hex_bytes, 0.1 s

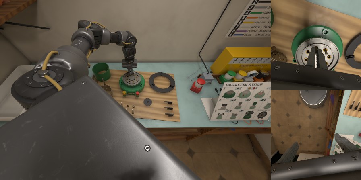R 423 336 -25, 0 100 0, -31 0 95, 110. L -41 647 621, 0 100 0, 100 0 -6, 6. Base. Head 43 56. Camera 780, 0 83 56, 100 0 0

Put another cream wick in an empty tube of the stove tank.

8008008008008008000007FF7FF822800800800FF7800800800800800
